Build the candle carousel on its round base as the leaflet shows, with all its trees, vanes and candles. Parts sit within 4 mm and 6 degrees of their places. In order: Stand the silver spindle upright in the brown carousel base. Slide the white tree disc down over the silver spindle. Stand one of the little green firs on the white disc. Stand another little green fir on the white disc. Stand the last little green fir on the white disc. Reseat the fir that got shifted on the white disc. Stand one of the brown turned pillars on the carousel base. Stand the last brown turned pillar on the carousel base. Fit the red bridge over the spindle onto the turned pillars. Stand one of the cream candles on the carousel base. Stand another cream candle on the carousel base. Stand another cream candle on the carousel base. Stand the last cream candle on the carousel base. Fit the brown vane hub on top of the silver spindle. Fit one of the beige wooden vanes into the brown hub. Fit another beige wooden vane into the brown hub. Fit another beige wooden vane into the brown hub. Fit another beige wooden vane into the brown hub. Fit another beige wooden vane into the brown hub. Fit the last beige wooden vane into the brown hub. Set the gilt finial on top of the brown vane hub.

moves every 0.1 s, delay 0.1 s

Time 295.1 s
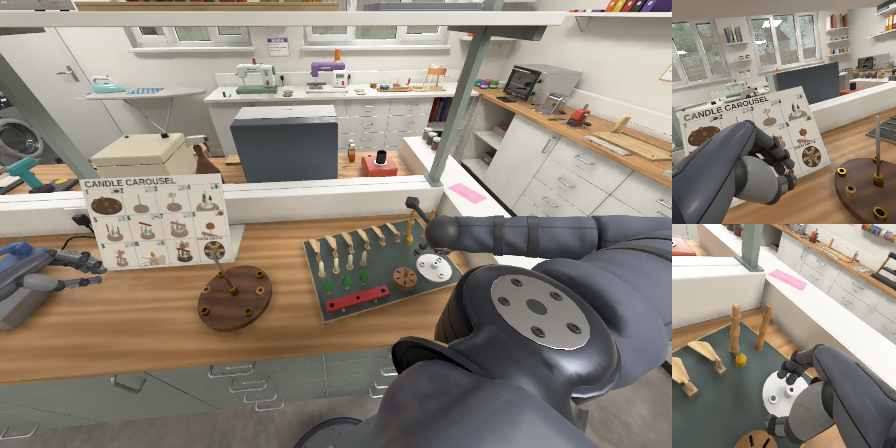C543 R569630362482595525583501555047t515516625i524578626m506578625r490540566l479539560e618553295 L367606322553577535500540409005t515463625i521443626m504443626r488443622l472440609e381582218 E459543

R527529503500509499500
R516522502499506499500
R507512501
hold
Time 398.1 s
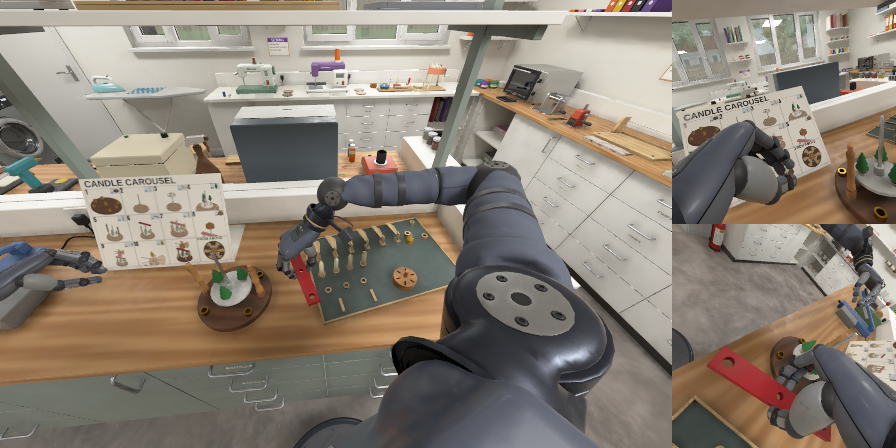C543 R476620336500600501408500460025t516526625i524566625m506566625r490543556l478542551e576562343 L367606322553578534501540408005t515463625i521443626m504443626r488443622l472440609e381582217 E459543

R483491501501518500500
R483491500500518500500
R483491501500519500500t501518495
R482490500500519500500
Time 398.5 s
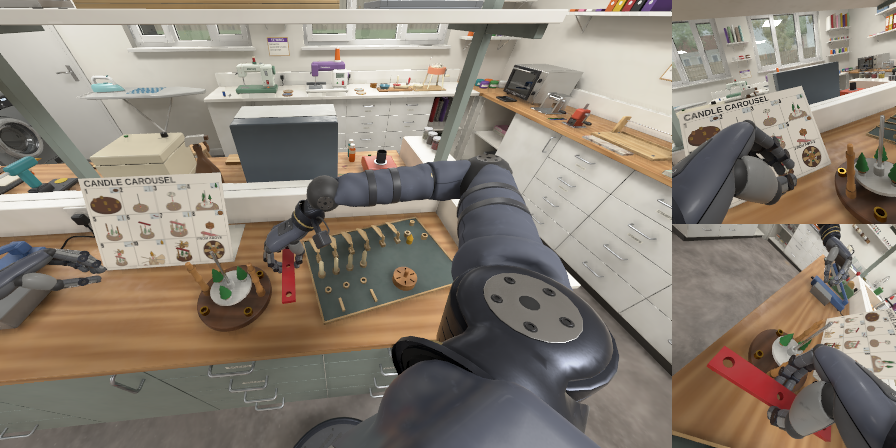C543 R469615336501600501401501486025t516526625i524566625m506566625r490543555l478542551e572559346 L367605322553578534501540408005t515463625i521443626m504443626r488443622l472440609e381582217 E459543

R482490500500519500500
R482490501500519500500
R482491501500519500500
R483491500500519500500
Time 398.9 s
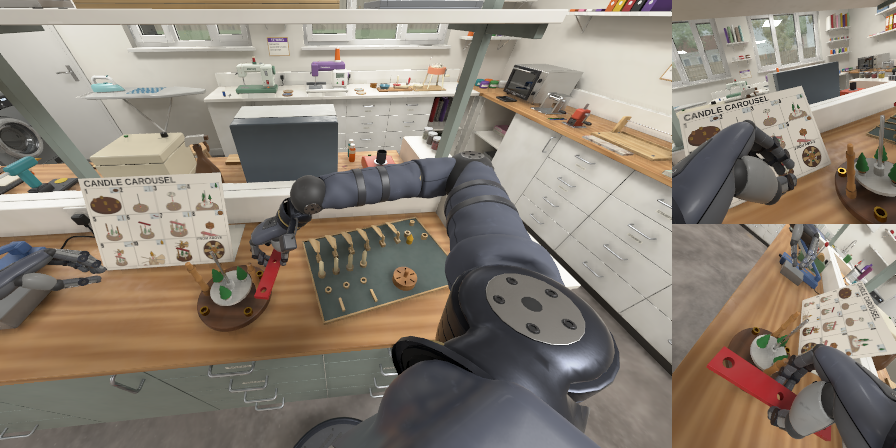C543 R461611337501600501401501514025t515526625i524566625m506566625r490543555l478542551e565559348 L367605322553578534501540408005t515463625i521443626m504443626r488443622l472440609e381582217 E459543

R483490500500519500500
R482490501500519500500
R482490501501518500500
R482490501501518500500
